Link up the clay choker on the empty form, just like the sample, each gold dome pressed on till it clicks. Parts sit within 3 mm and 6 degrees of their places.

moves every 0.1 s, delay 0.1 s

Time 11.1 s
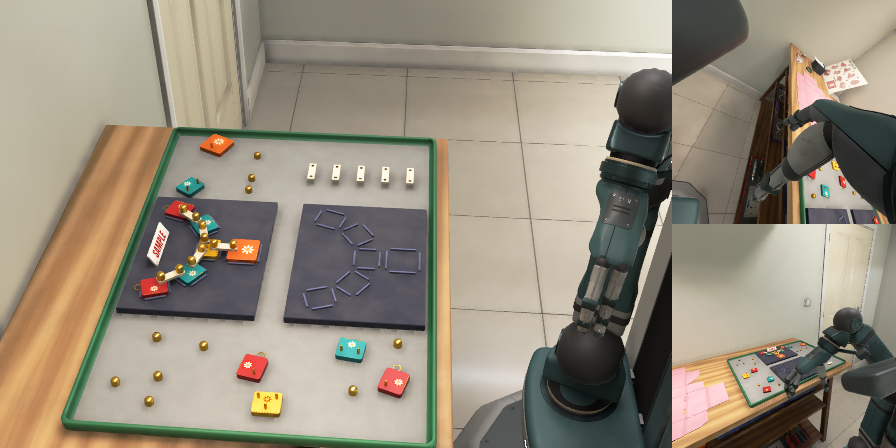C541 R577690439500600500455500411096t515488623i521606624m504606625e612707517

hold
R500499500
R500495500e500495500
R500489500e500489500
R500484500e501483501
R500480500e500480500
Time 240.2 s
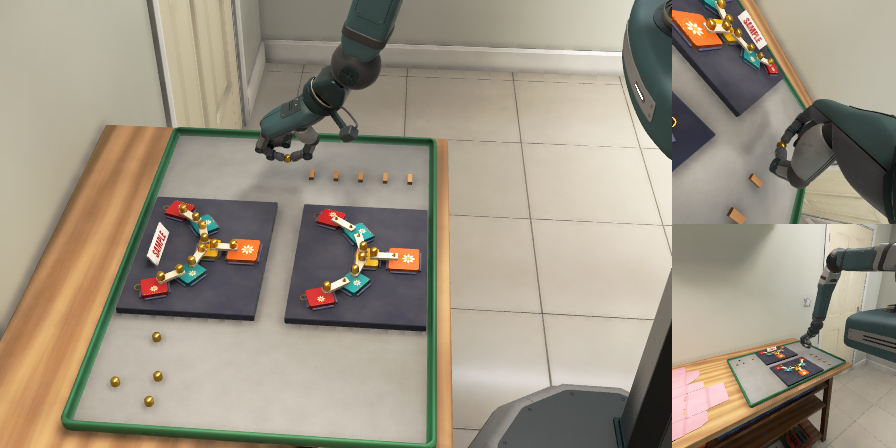C541 R479719543500598522400499502002t518534606i518557608m506544568e535583524

R538501451500492500500
R538501451500491499500
R537500450499491499500
R537500450499490499500
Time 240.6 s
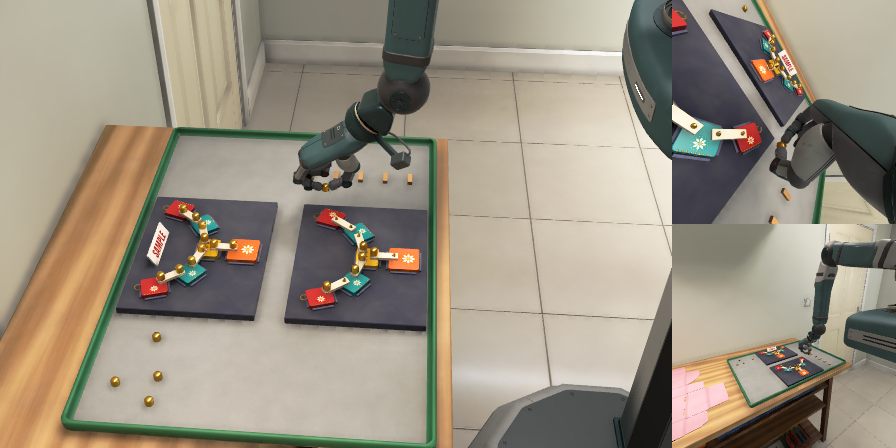C541 R493720525497597522400499492002t518534606i518557608m506544568e534580517

R538501450500489500500
R538501451500488500500
R536502453500488500500
R528507463499490499500
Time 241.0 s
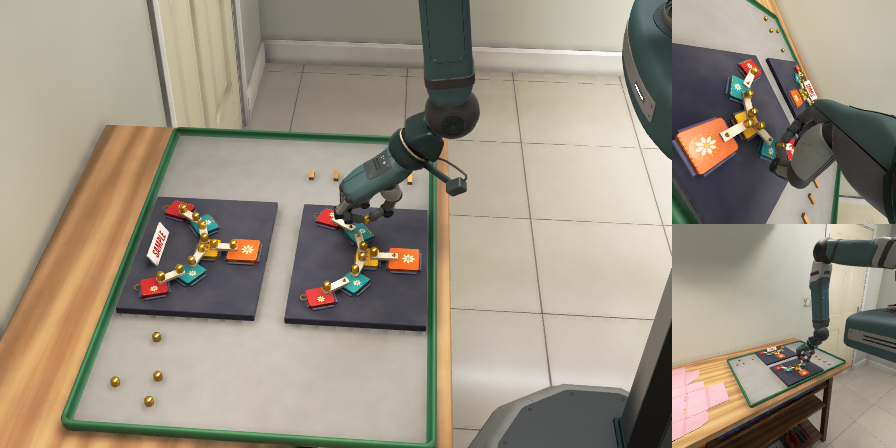C541 R508720506494597521403499477002t518534606i518557608m506544568e533580505

R518512475499493499500
R509510487
R503504494
hold
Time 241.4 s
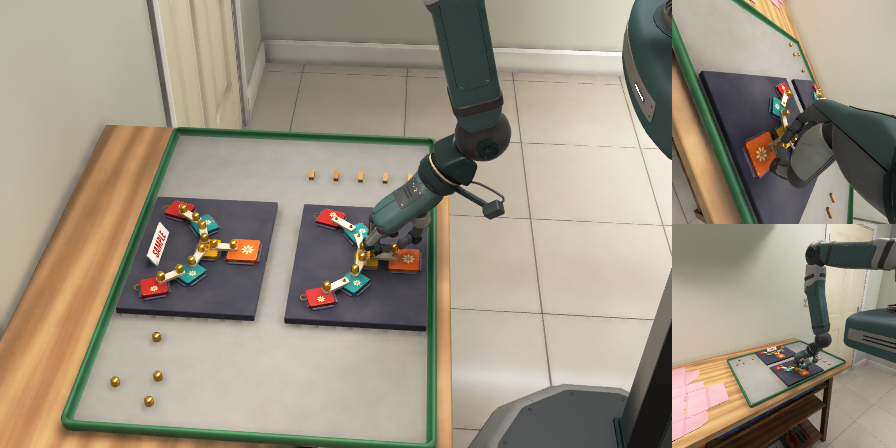C541 R516723495493598521406500467002t518534606i518557608m506544568e532584496

hold
hold
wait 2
R499501501
R498502502
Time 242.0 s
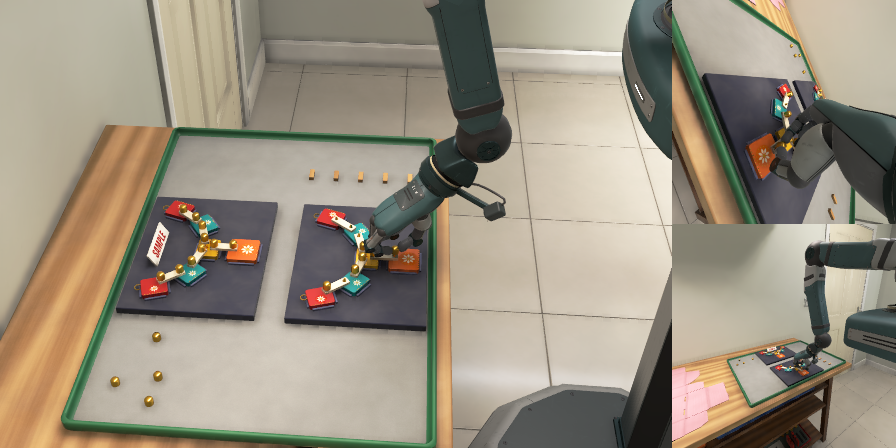C541 R516723494493598520406500467002t518534606i518557608m506544568e532584496

R499503502
R500504501
hold
R500503500
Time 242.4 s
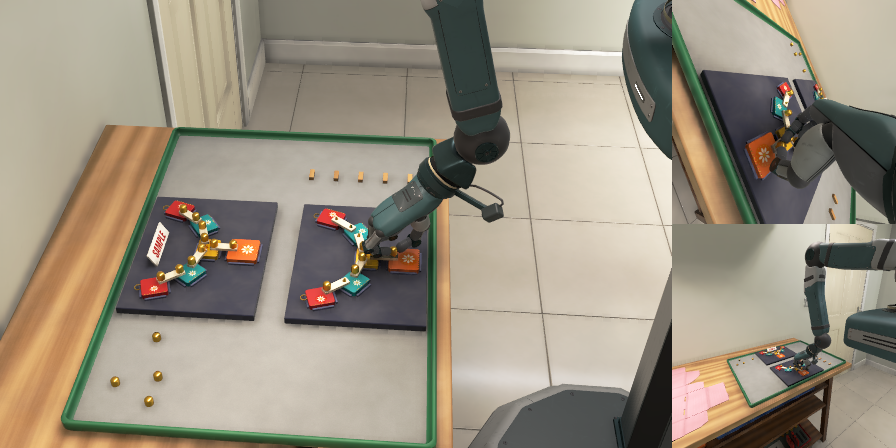C541 R516724495493598520406500467002t518534606i518557608m506544568e531585496

R500502500500500500500
hold
hold
hold
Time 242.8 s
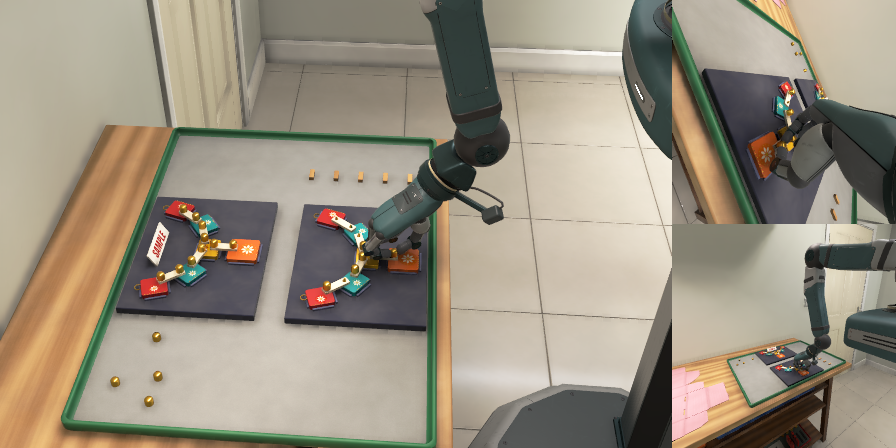C541 R516725495493598520406500467002t518534606i518557608m506544568e531586496

Rt500501500i500499500
Rt500499500i500501500
Rt500496500i500503500
Rt500495501i499505500
Rt500496500
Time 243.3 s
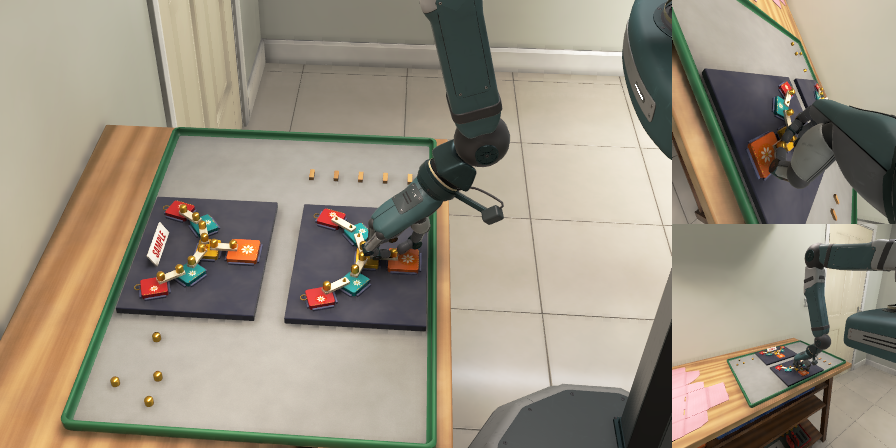C541 R516725495493598520406500467005t518531606i518559608m506544568e531586496

Rt500499500i499504500m500500502
Rm500499503
R500498500t500501500m500499503
R500492500m500500502
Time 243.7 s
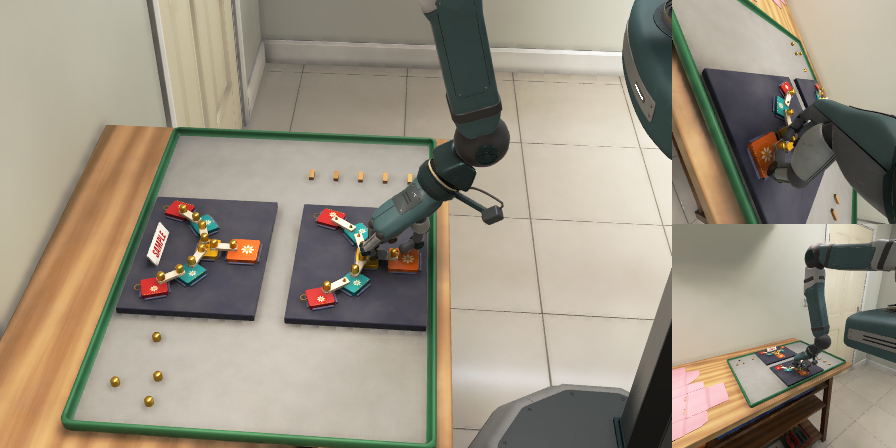C541 R516725495493598520406500467009t518529607i518564608m506543570e531586496

R500485500m500500502
R501479500
R500478500m500500502
R500485500m500501502
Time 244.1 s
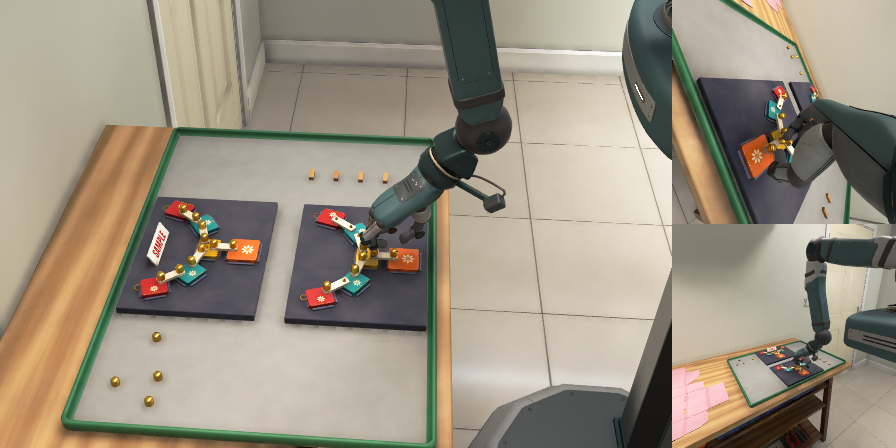C541 R516718495493598520406500467009t518530607i518564608m506543572e533580496

hold
hold
hold
hold
B501500500
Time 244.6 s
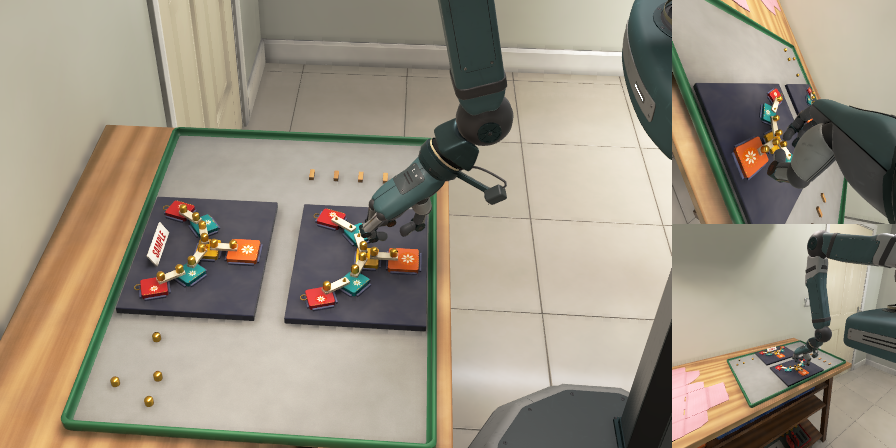C541 R516716495493598520406500467009t518530607i518564608m506543574e534576496

B509500500
B525500500
B541500500
R496502501 B551500500
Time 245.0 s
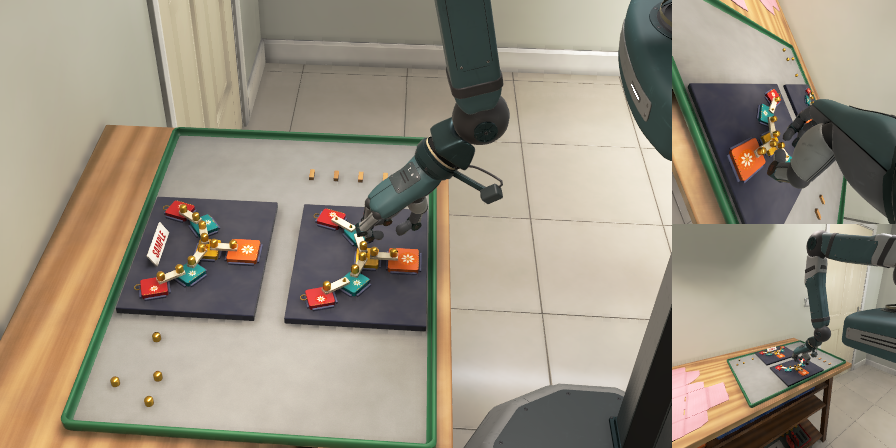C541 R513715495492598520406499467009t518530607i518564608m506543574e530576497

B552500500
B546500500
B532500500
B515500500
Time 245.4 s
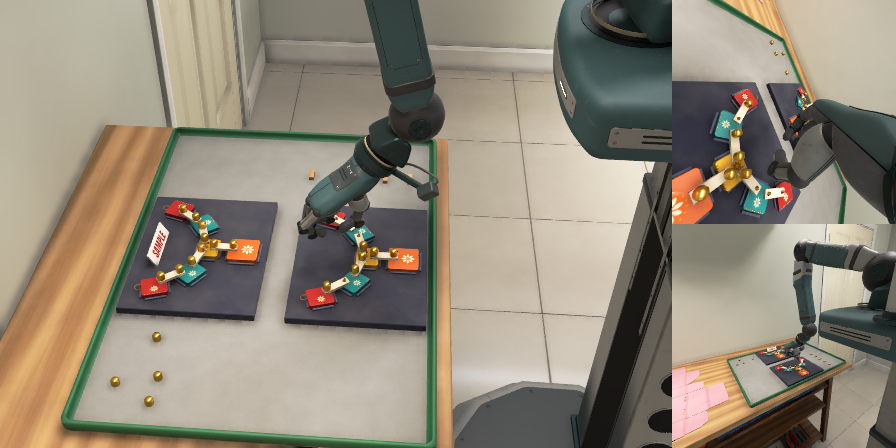C541 R492716497493598520406500467009t518530607i518564608m506543574e510576499

hold
hold
hold
hold
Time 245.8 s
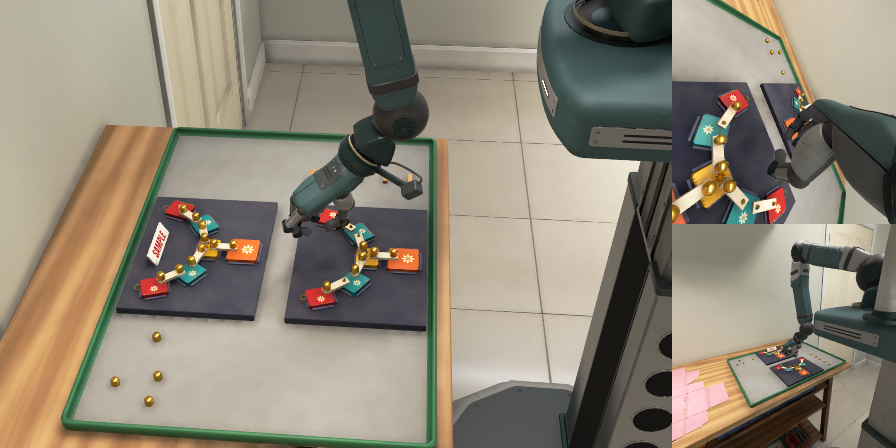C541 R489716497493598520406500467009t518530607i518564608m506543574e506576499

hold
hold
hold
hold
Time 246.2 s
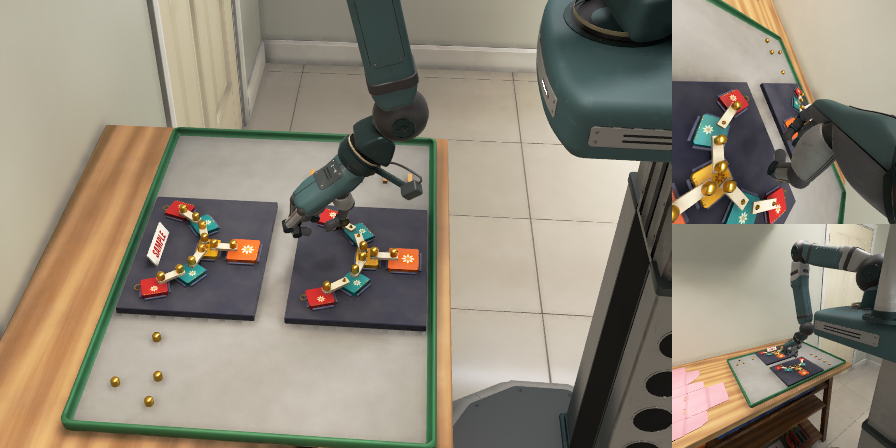C541 R488716497493598520406500467009t518530607i518564608m506543574e506576499

hold
R486500489499499500500
R472500477497498499500
R460500467497497499500
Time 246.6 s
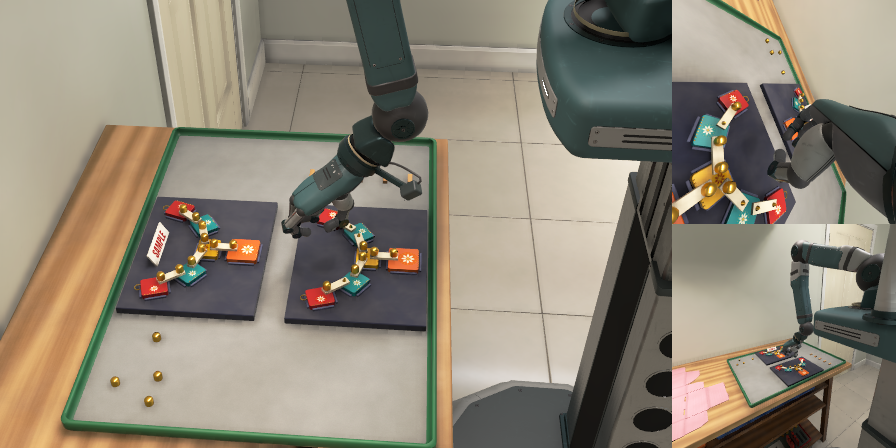C541 R486716496493598520406500467009t518530607i518564608m506543574e506576498

R455500462496497499500
R453499461496498499500
R454499461496499499500
R454499460496499499500
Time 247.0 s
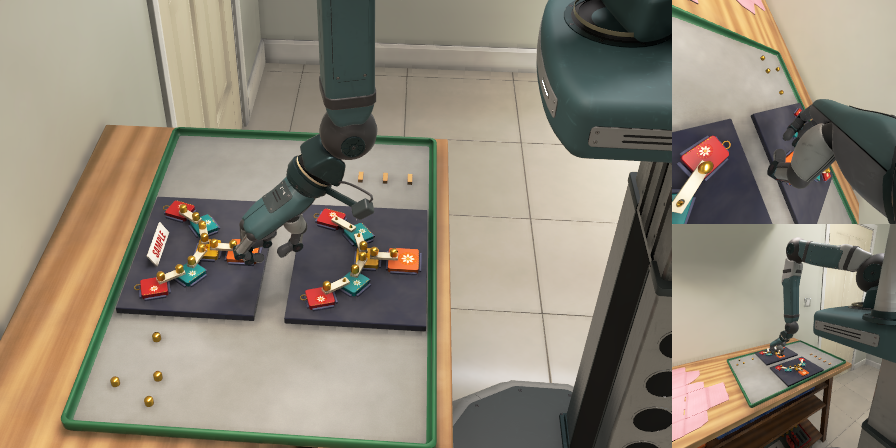C541 R469716482494599515407500463009t518530607i518564608m506543574e507576490

R454500460496500499500
R453500460496500499500
R453500461496501499500
R454501461496501499500
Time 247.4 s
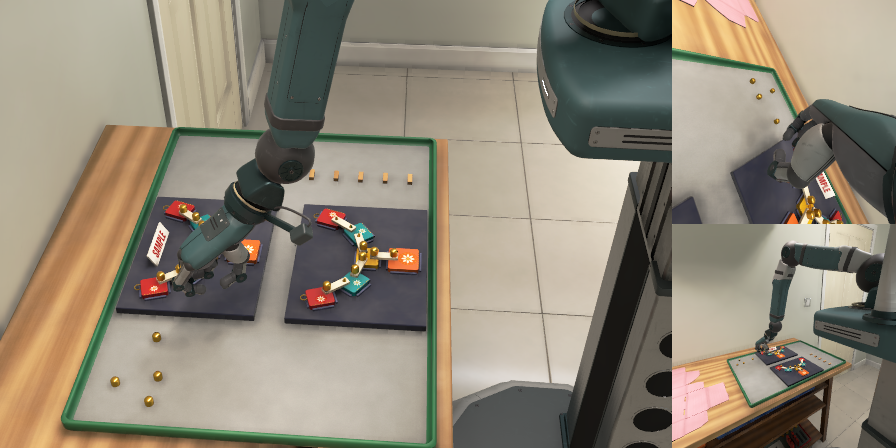C541 R450716466496600509407500463009t518530607i518564608m506543574e507581483

R455503461496501499500
R455508462496502499500
R458515465496502499500
R468523474497502499500
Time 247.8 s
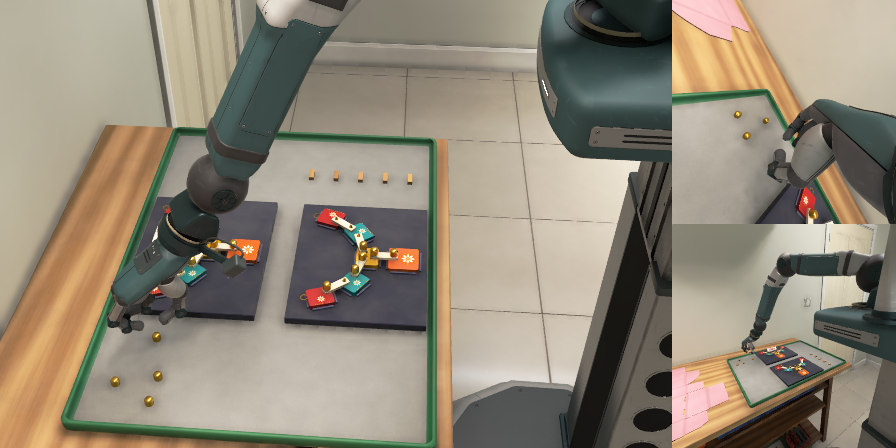C541 R431718450499600504407500464009t518530607i518564608m506543574e506593478

R481527484497502500500
R492520493
R498508498499501501500
hold
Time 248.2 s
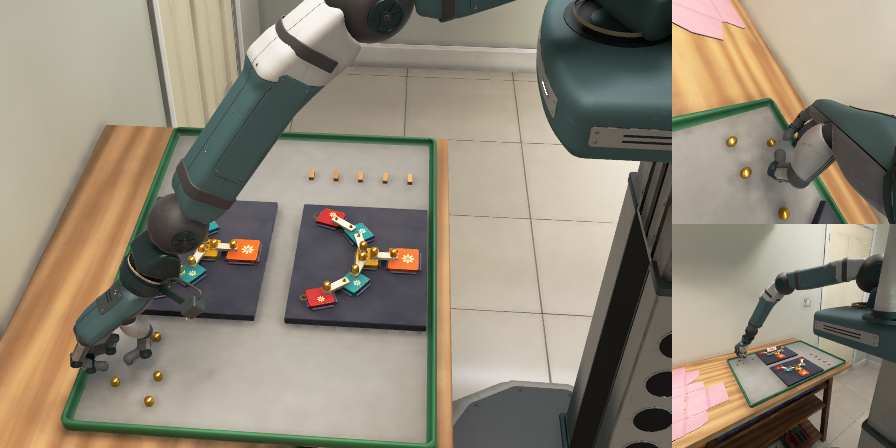C541 R422727442500600500406500467009t518530607i518564608m506543574e506611475

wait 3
R500500500
hold
hold
R498505495500499500500
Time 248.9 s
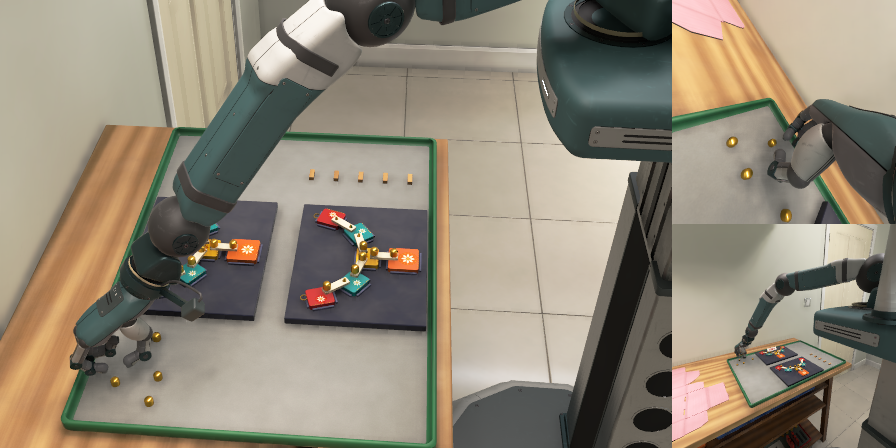C541 R422727442500600500406500467009t518530607i518564608m506543574e506611475

R496511491
R497514493
R498512498
R500507500500500500500
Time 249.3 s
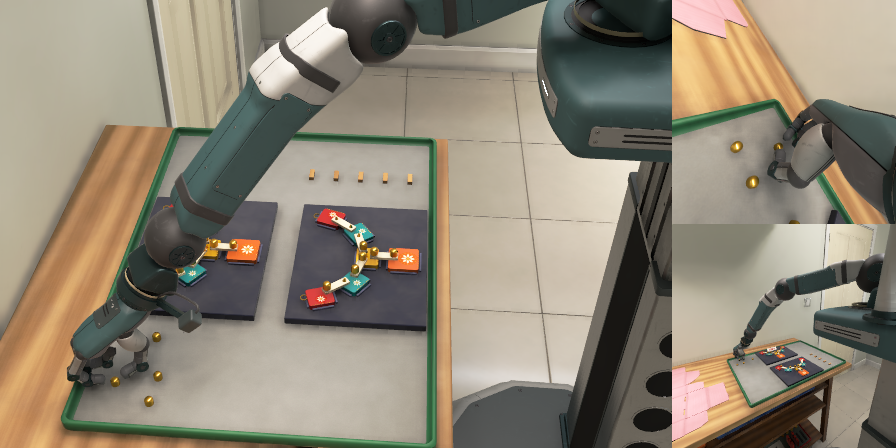C541 R420730439500600500406500466009t518530607i518564608m506543574e506617475

hold
hold
hold
Rt500505500i501495500
hold
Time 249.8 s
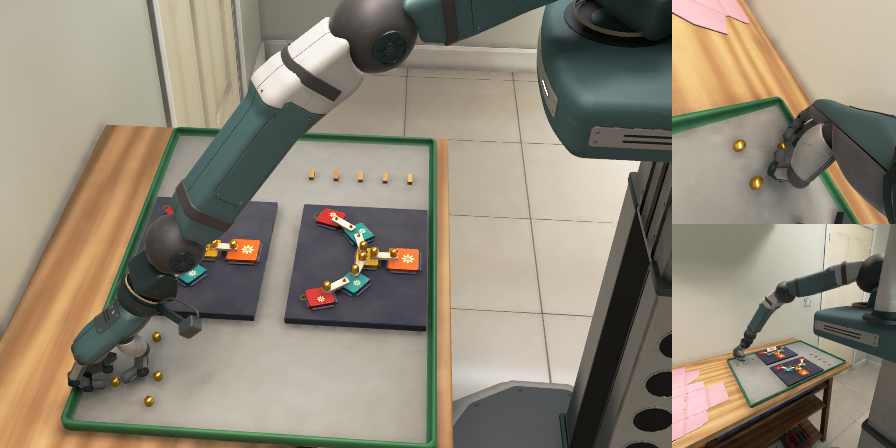C541 R420732439500600500406500466009t518530607i518564608m506543574e507619475

hold
Rt500502500i500495500
Ri500495500
Rt500497500i500499500
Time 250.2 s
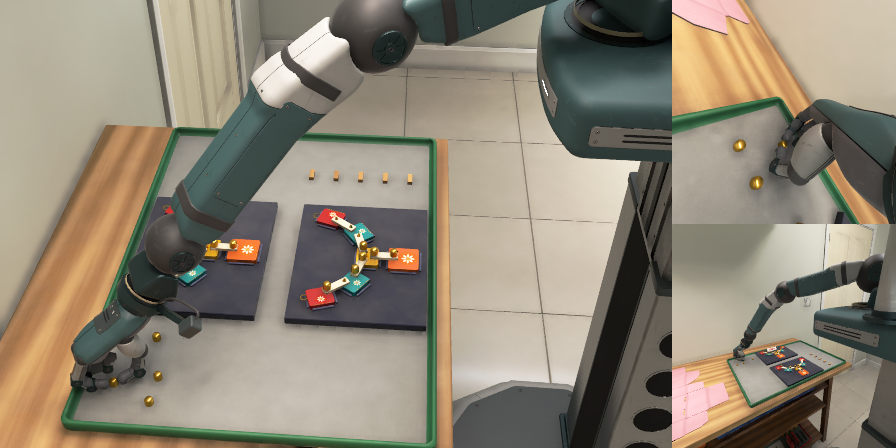C541 R420732439500600500406500466002t518534607i518559608m506543574e507619475

Rt500499499i500499499m500500498
Rt500500498m500500497
R500495501t500503499i500497499m500500497
R501485502m500500497
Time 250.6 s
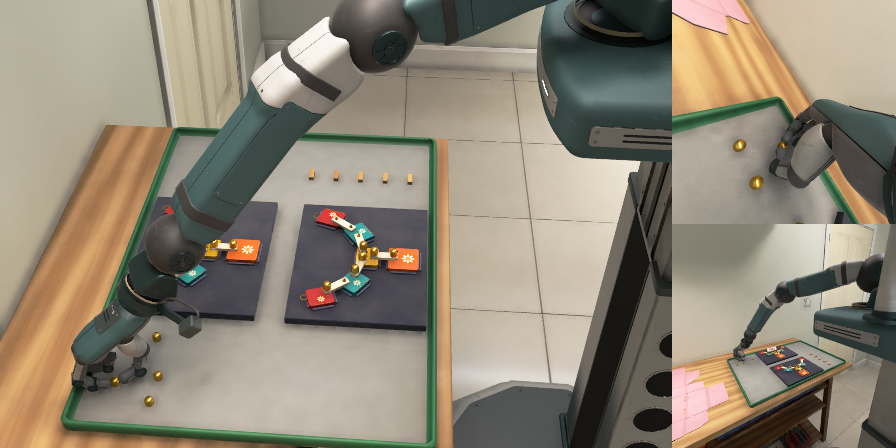C541 R420732439500600500406500466003t518533606i518558608m506544572e507619475

R508477507m500500497
R520474516500501500500
R532477526500502500500
R540484532500503499500
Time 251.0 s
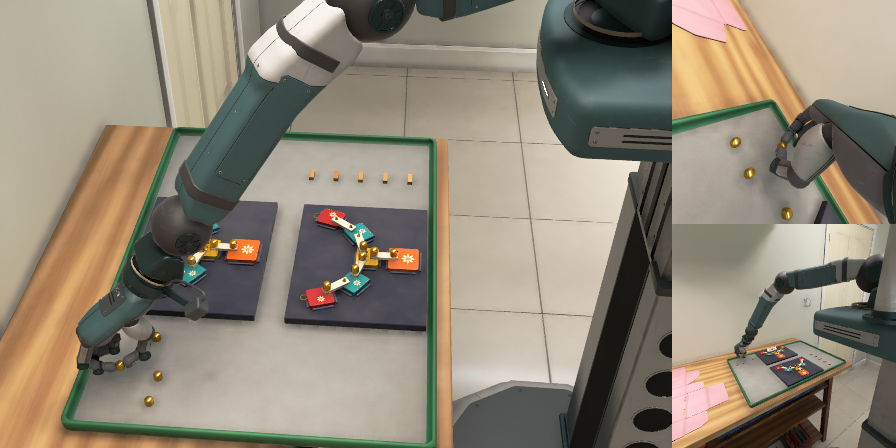C541 R424725442500600500406500466002t518534606i518557608m506544569e505606475

R544492534500504499500
R545497535500504499500
R545499536500504499500
R545500537501504499500
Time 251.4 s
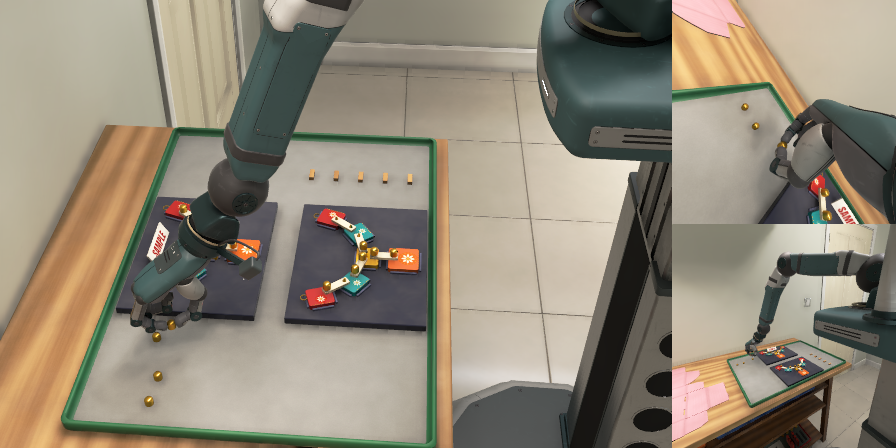C541 R441720456500600500404500471002t518534606i518557608m506544569e506589479

R545500537500504499500
R545501536500505500500
R544501536500506500500
R544501536500506499500
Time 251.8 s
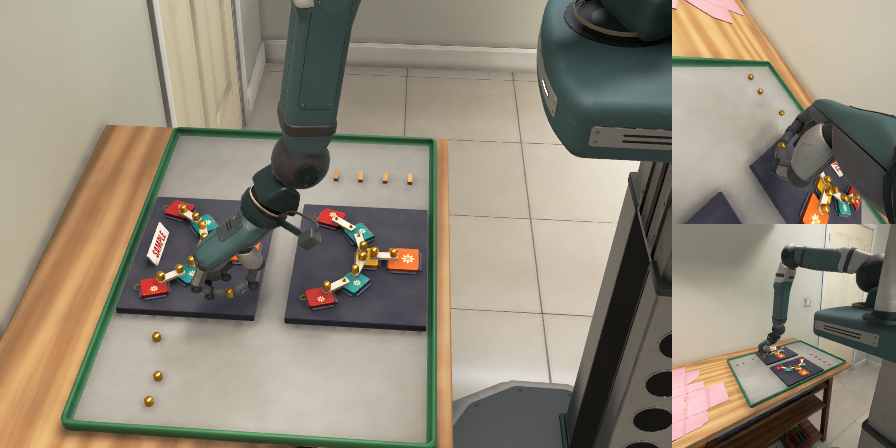C541 R460720470500600500403500477002t518534606i518557608m506544569e506581485

R544500537500506499500
R545500537501507499500
R545500537500508500500
R544500536500508500500
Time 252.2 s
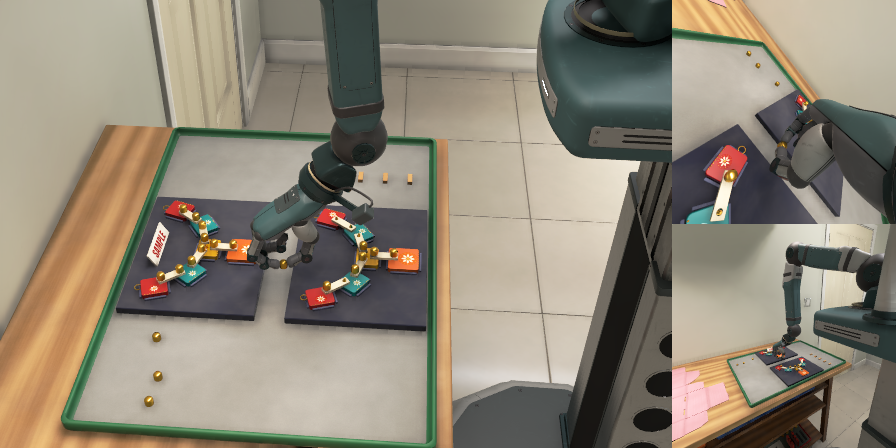C541 R478720485500600500401500486002t518534606i518557608m506544569e506579492

R544501536500509499500
R543501536500510499500
R537505531500509500500
R527510523501507500500
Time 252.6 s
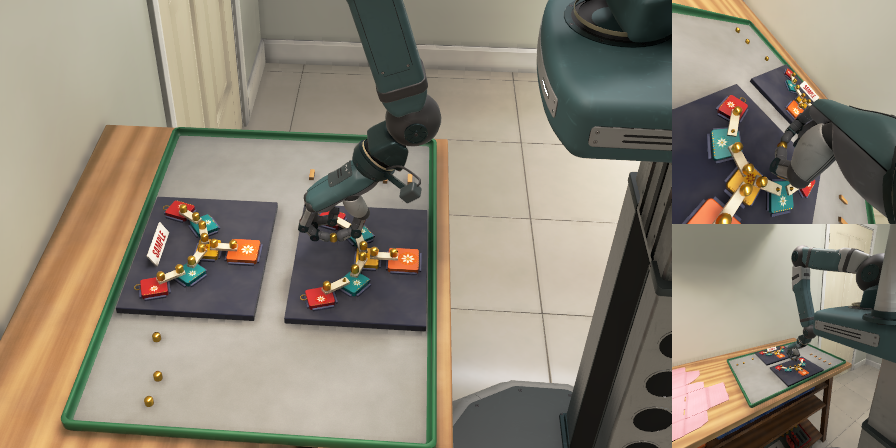C541 R496720499500600500400500499002t518534606i518557608m506544569e504581503

R515512513
R505507506500502500500
R501502502500501500500
hold
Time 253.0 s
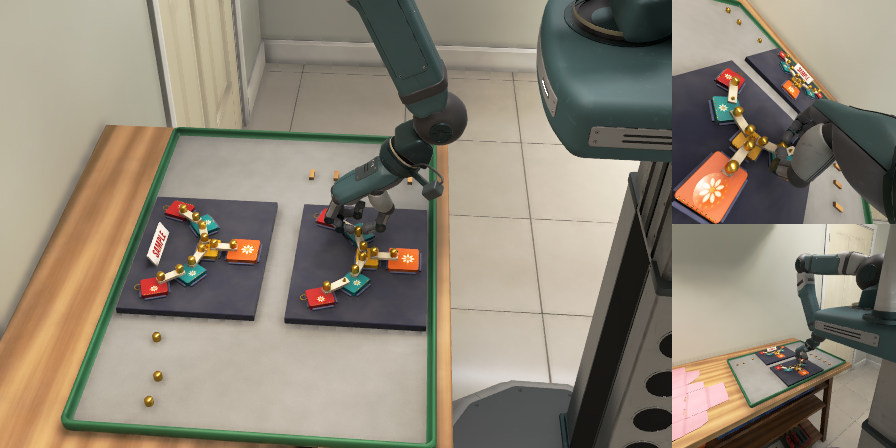C541 R503723505500600500400500506002t518534606i518557608m506544569e503588509

hold
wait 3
R500501501
R500502502
R500503501
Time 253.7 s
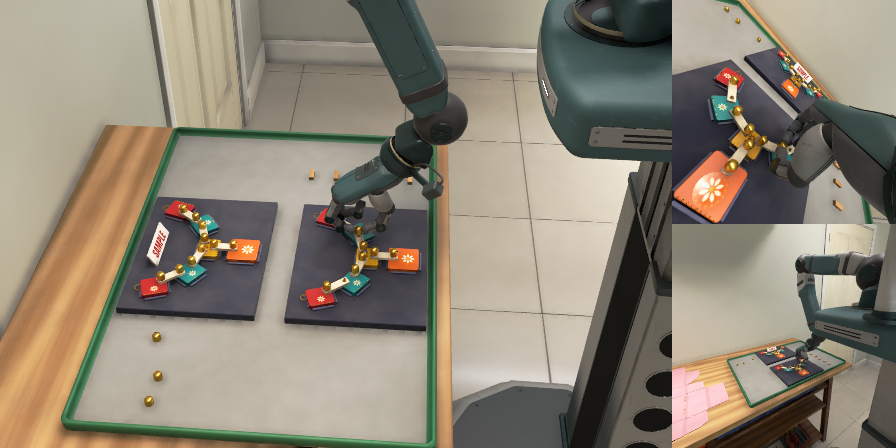C541 R504724505500600500400500506002t518534606i518557608m506544569e503588509

R500503500
R500503500
R500502500
hold
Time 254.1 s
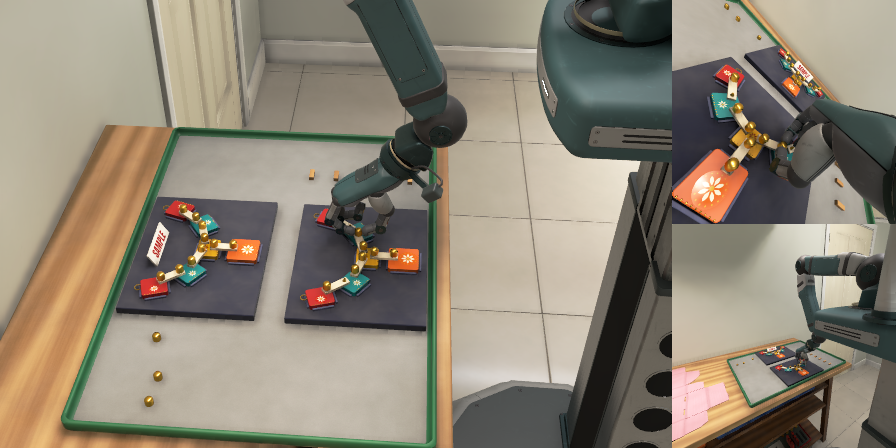C541 R504725506500600500400500507002t518534606i518557608m506544569e502589509

hold
hold
Rt500501500i500499500
Rt500499500i500501500
Rt500496500i500503500
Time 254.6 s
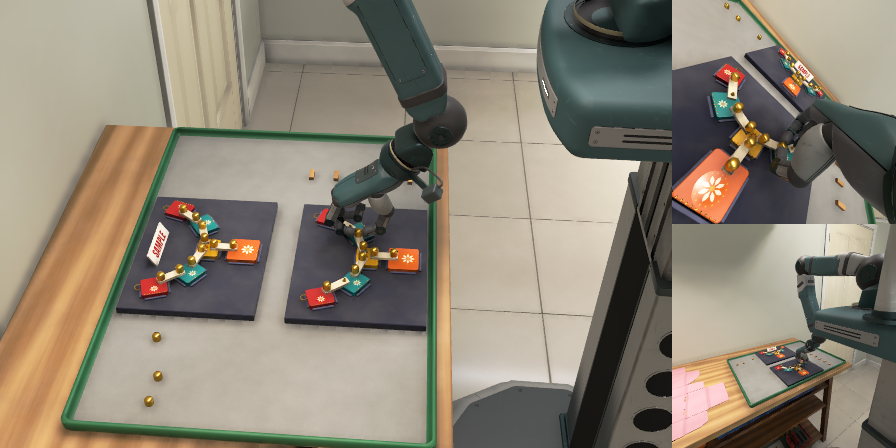C541 R503725506500600500400500507002t518534607i518557608m506544569e502589509

Rt500495501i500505499
Rt500496500
Rt500499500i499504500m500500502
Rt500501499m500500504
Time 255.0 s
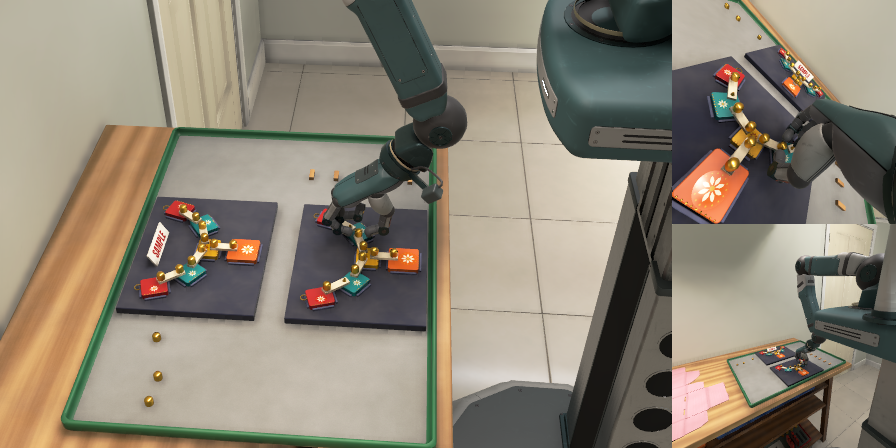C541 R503725506500600500400500507010t517529607i518562607m506544569e502589509

R500499500m500500505
R497493498m500500502
R491486494500498500500m500500502
R475487485500495500500
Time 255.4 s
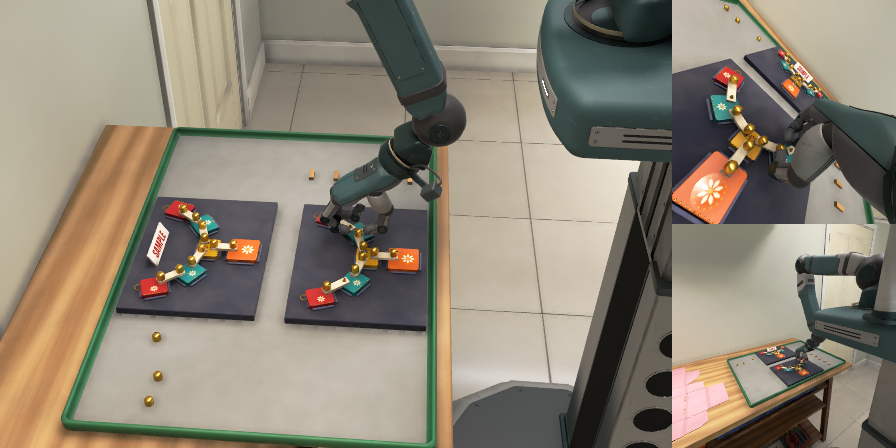C541 R503723505500600500400500506009t518530606i518564608m506543573e503588509

R460493476500492500500
R450498469500491500500
R448499466500491500500
R447499466500492500500
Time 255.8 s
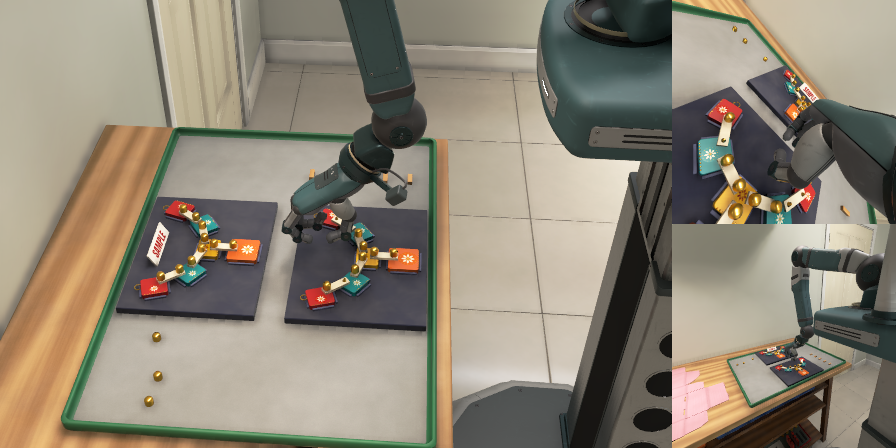C541 R486721495500600500400500495009t518530606i518564608m506543574e504581501

R447499466500492500500
R447500466500493500500
R447500465500494500500
R447500466499495500500
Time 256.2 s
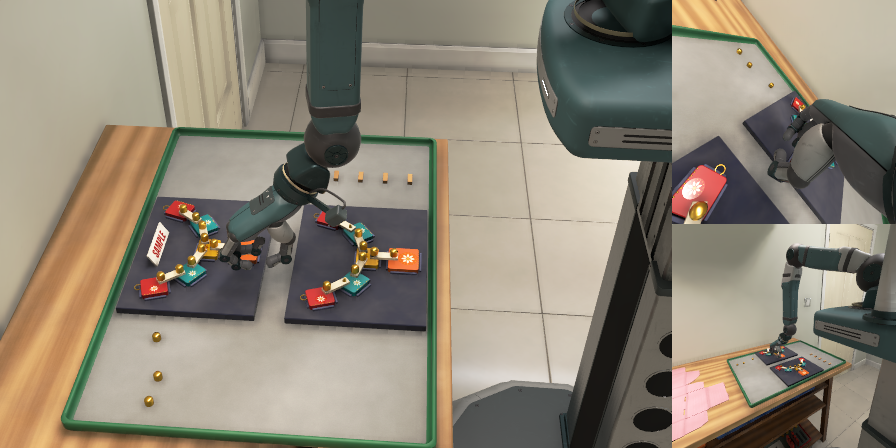C541 R464721482501600501401501485009t517530606i518564608m506543574e505580492

R447499466499495501500
R448501466500496501500
R450504468500496501500
R460513474500497501500
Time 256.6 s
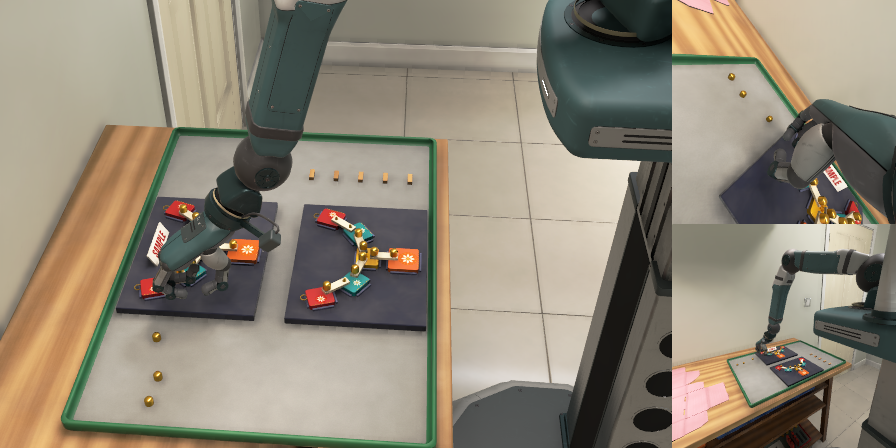C541 R443721468501600500402501478009t518530606i518564608m506543574e505586486

R472519482500498501500
R487515491
R496506497
hold
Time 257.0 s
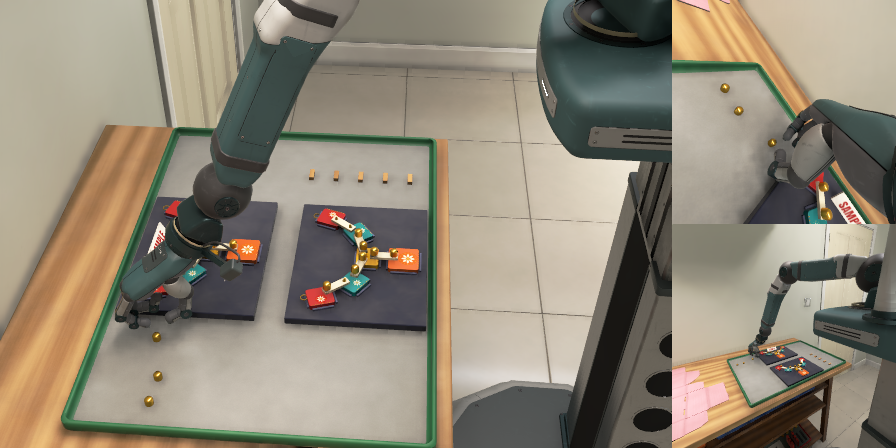C541 R433727461501600500403501475009t518530606i518564608m506543574e503598483

hold
hold
hold
hold
R498505496500500500500
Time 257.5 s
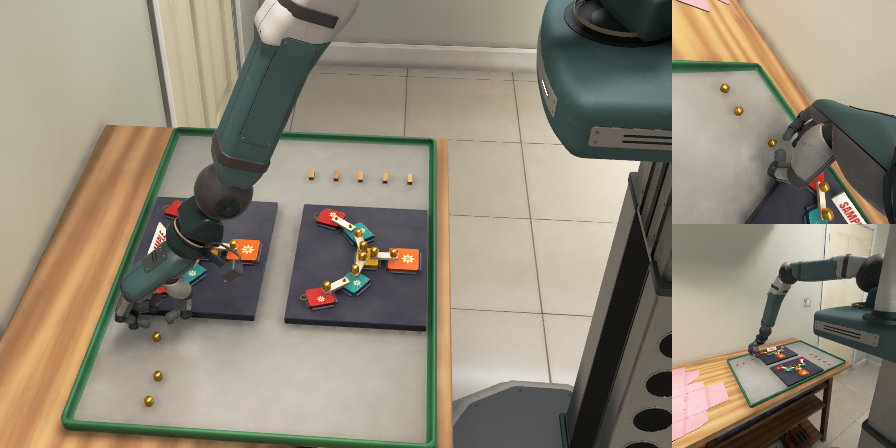C541 R433727461500600500403500476009t518530606i518564608m506543574e503598483

R496510492500499500500
R496513493
R498512498
R500507500
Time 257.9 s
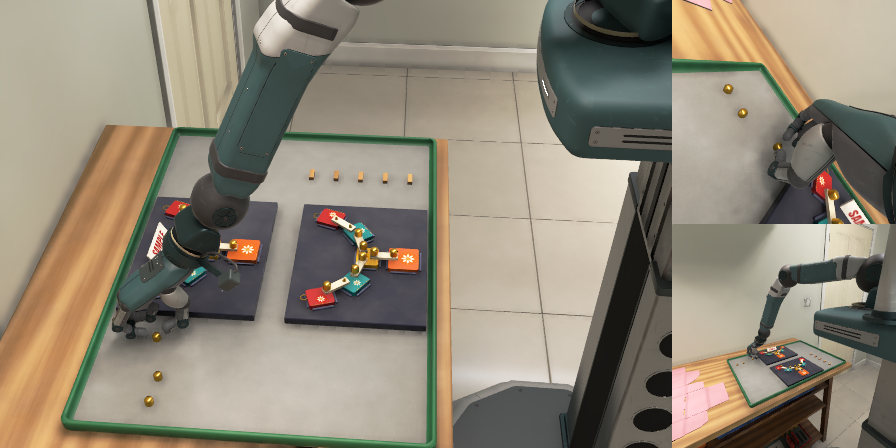C541 R432730459500600500403500475009t517530606i518564608m506543574e503603482

hold
R500500500
hold
Rt500505500i501495500
hold
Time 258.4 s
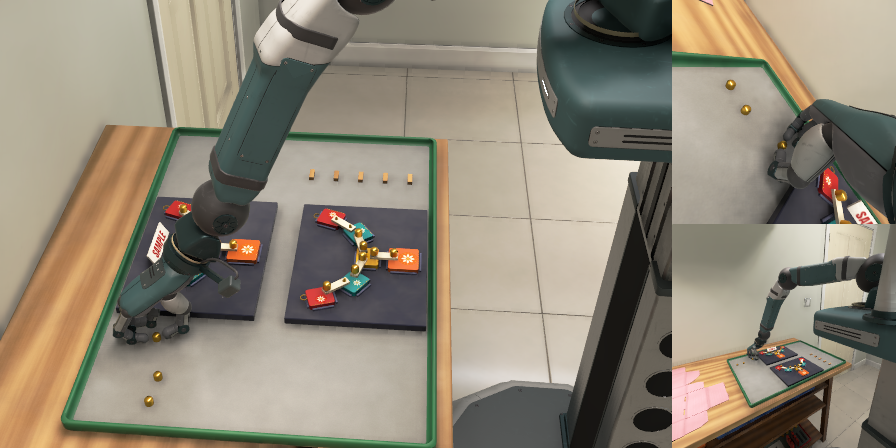C541 R432732459500600500403500475009t517530606i518564608m506543574e503605482

hold
Ri500495500
Ri500495500
Rt500498499i500499499
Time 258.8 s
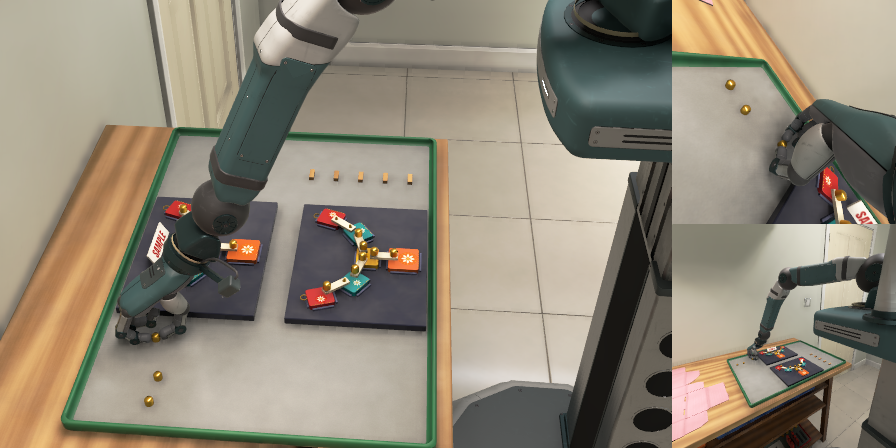C541 R431732459500600500403500475002t517534606i518559608m506543574e503604482

R501499500t500499499i500499499m500500498
R501490501t500501499i500498499m500500497
R504480504t500503499m500500497
R514474513500502500500m500500497
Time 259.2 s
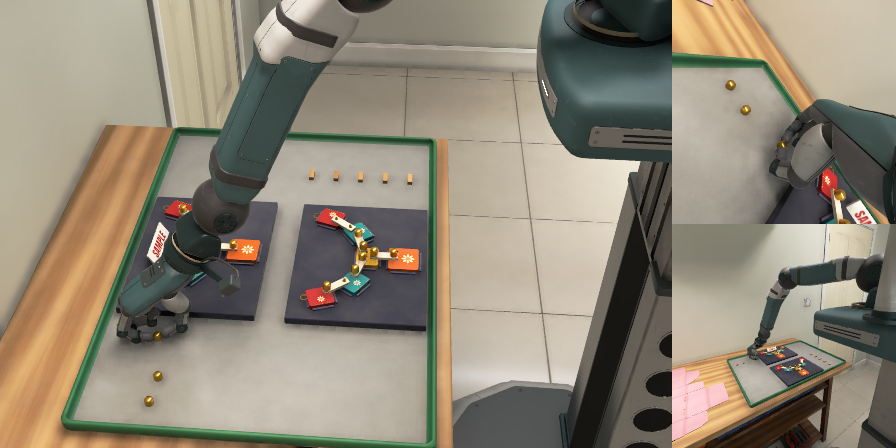C541 R432731459500600500403500475003t517533606i518558608m506543572e503603482

R526475524500503500500
R536481532500504500500m500500498
R541489537500505499500
R543496539500506499500
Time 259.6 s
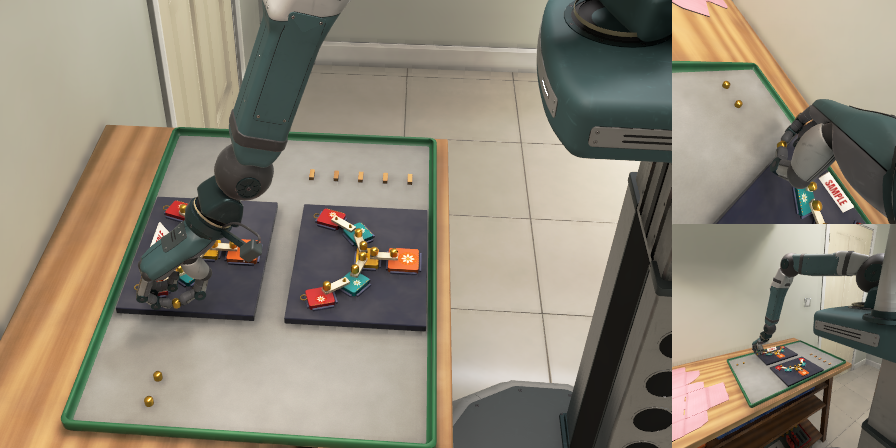C541 R441721468499600500402499478001t517534606i518558608m506543569e504589486

R543499539500507499500
R544500540500507499500
R544500540500507499500
R543500540500508500500
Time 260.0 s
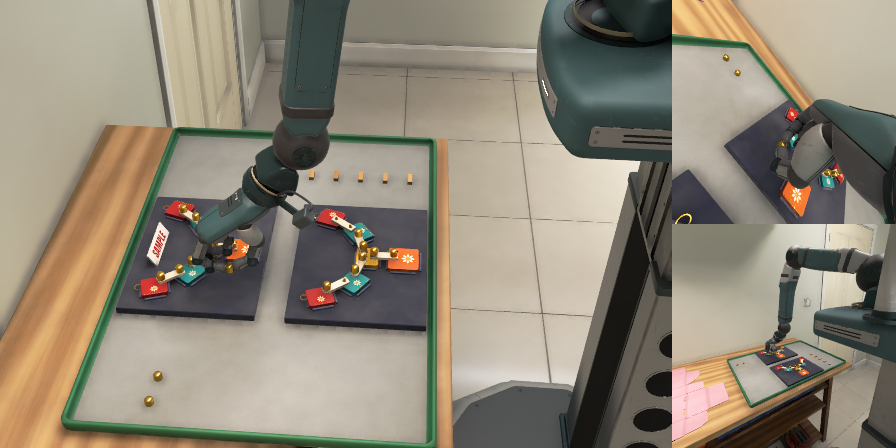C541 R459720483500600500401500488001t517534606i518558608m506543569e505581493

R543501540500509500500
R543501541500509500500
R543501541500510499500
R543500540500511499500
